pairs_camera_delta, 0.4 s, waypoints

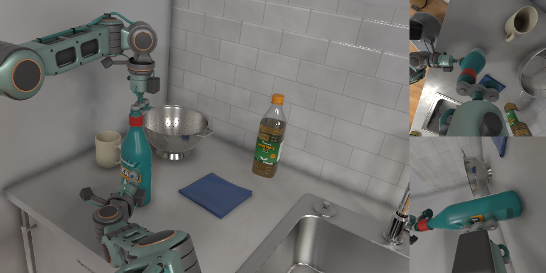R -185 113 1024, 14 -44 89, -7 89 45, 0. L -168 -64 1000, -9 91 42, 35 -36 86, 0. Camera 1592, 9 -89 -45

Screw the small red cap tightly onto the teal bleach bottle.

R: position x=+1 y=-1 z=+0 rotation rx=+0.0 ry=-0.1 rz=+0.4 | L: position x=+6 y=+12 z=+5 rotation rx=-0.7 ry=+14.0 rz=+5.9
